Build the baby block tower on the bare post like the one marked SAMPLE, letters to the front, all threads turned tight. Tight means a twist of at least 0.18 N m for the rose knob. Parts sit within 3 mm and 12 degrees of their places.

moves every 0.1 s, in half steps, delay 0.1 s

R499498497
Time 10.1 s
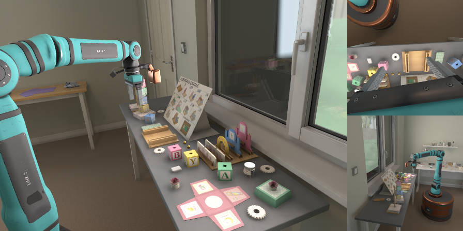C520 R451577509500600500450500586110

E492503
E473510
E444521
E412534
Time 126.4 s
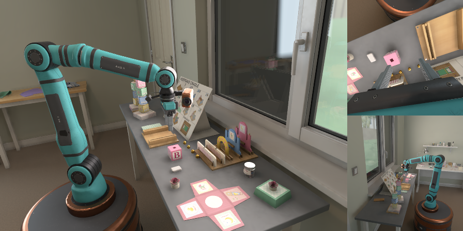C520 R489609493497600501475499597071

R522582433500482496500
R512568464499490497500
R504548484
hold
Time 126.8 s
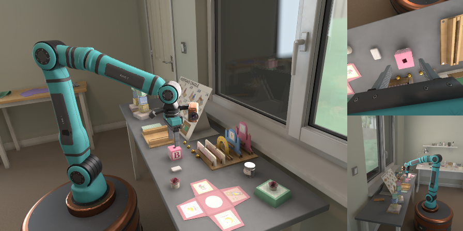C520 R493621482499600501466499594071

R498510499
hold
hold
hold
hold
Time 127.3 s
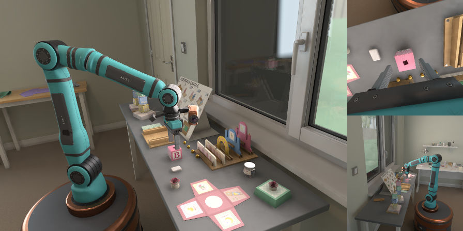C520 R493624482500600500466500594071

hold
R497498501
R497498503
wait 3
R497508501
R499520502
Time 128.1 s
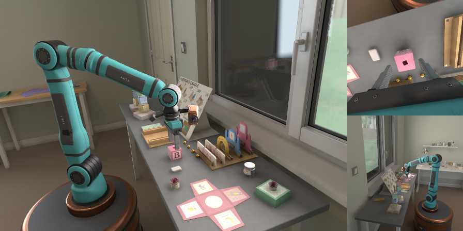C520 R493624482500600500466500594071

R500532500
R500536500
R498532499
R497524501
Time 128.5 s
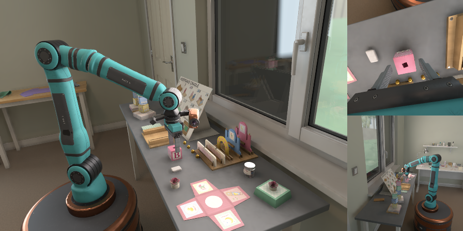C520 R493628482500600500466500594071

R497512501
hold
R497500501
hold
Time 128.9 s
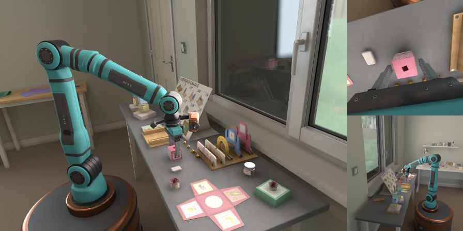C520 R493632482500600500466500594071

hold
R498498499500500500469
hold
hold
hold
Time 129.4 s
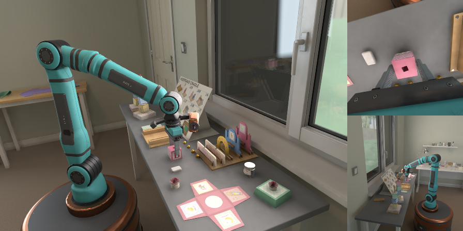C520 R493632482500600500466500594050

hold
hold
R497486501
R497468501
R493440512501502498500
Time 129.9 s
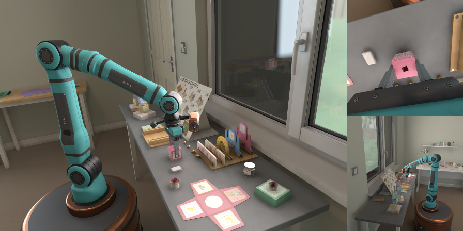C520 R493631482500600500466500594050

R486416529501508498500
R475398559500516500500
R464394587500524500500
R456396612500532500500
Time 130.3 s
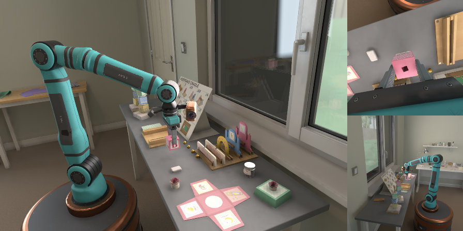C520 R491618488500600500471500596050

R450404627500536500500
R445410635500538500500
R444416641502538502500
R442420643502538502500
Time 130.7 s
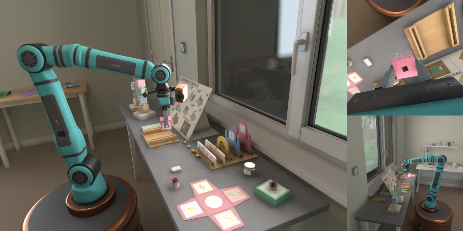C520 R483602508500600499491501600050

R443422643502540502500
R443422643502540500500
R443424642502540500500
R442424643502540502500
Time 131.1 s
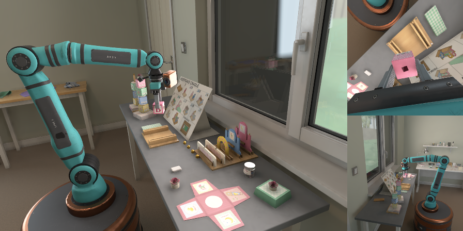C520 R474590531500600499513501599050

R443424645502540502500
R445424645502540501500
R444426644502540501500
R442426645503540501500
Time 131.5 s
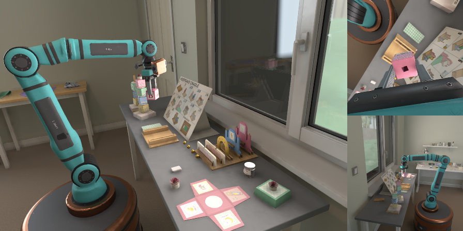C520 R465577555500600499535501594050

R443426645503540501500
R443424645503540501500
R442426646504540502500
R443428647502540503500
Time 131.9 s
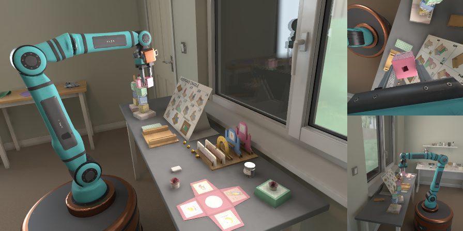C520 R456565578500600500555500583050

R443430647502540503500
R443434649501540502500
R440438650501540501500
R438450653501540501500
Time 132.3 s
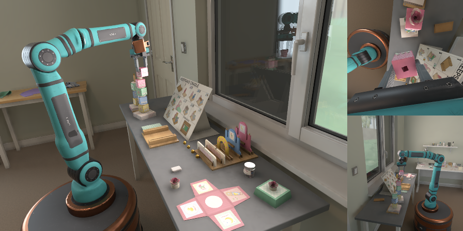C520 R447554602500600500573500568050

R438462656502542501500
R439480657502542501500
R438498659502542501500
R437516658502540501500
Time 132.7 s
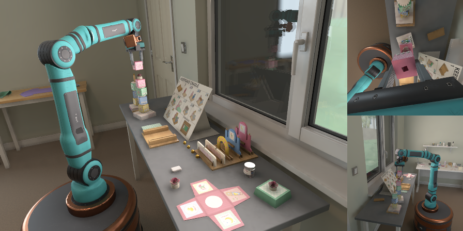C520 R437548627500600500587500549050

R439532655502540501500
R442538643500538500500
R449538626500534500500
R460532601502526501500
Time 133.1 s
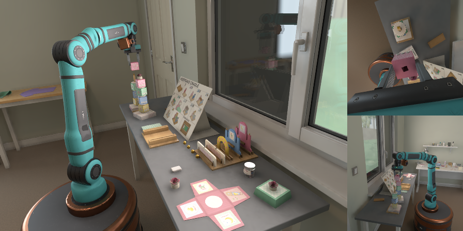C520 R427553652501600499596500529050

R471524573502520500500
R481516547
hold
hold
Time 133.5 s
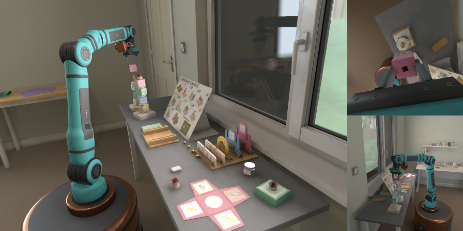C520 R422557664501600500598500518050

hold
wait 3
R501496496
R501496494
hold
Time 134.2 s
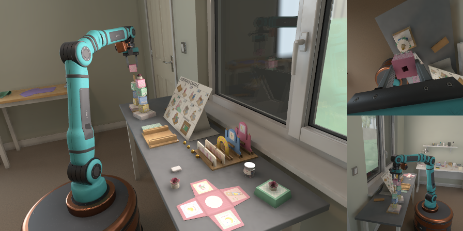C520 R422557665500600500598500518050

hold
hold
hold
R498498512
R494500525
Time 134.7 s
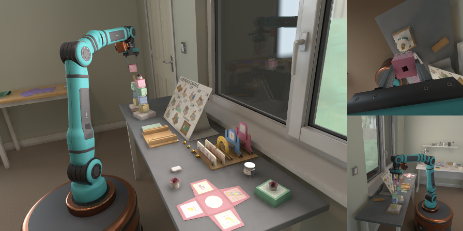C520 R422557665500600500598500518050

R491506537
R491512539
R493520529
R495524517
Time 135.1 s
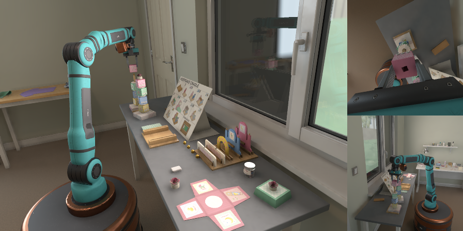C520 R421559671500600500598500518050

R497526506
R498528500
R498530498
R498530498
